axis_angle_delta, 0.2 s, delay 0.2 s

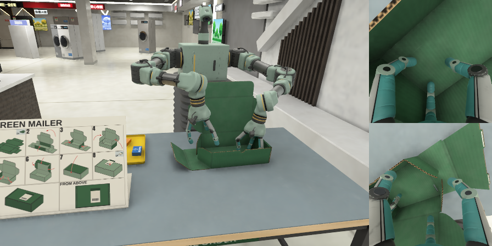R 570 -135 111, 0 17 -99, -87 -49 -8, 126, tips 0 -82 146, 43 25 153, -71 41 147. L 566 86 21, -3 -19 -98, -13 -97 19, 67, tips 0 42 146, 36 -19 146, -36 -20 146. Base. Camera 1437 -388 553, -90 18 -39, 19 98 2

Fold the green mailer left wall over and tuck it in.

right position: 0.1 -10.7 0.4; rotation: 0.94 -0.17 0.29 29.8; gripper: 14.2; thumb: 0.0 0.0 0.0; index: 2.7 1.6 -0.6; middle: 0.0 0.0 0.0
left position: -0.1 -0.1 -1.6; rotation: -0.98 0.16 -0.11 0.8; gripper: 8.0; thumb: 0.0 0.0 0.0; index: 1.3 -1.1 0.2; middle: -0.2 0.0 0.3
base: 0.0 0.0 0.0
